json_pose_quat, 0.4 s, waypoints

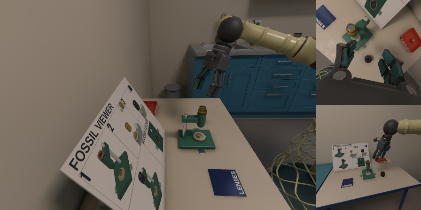R 779 -115 195, 35 10 -93, 33 -94 2, 72. Camera 1042 437 456, -11 -87 -49, -99 14 -4
{"arm": {"position": [0.779, -0.115, 0.195], "rotation": [0.020, -0.968, -0.166, -0.186], "gripper": 0.072}}

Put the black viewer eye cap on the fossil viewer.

{"arm": {"position": [0.755, -0.155, 0.111], "rotation": [0.005, -0.979, -0.203, -0.023], "gripper": 0.100}}
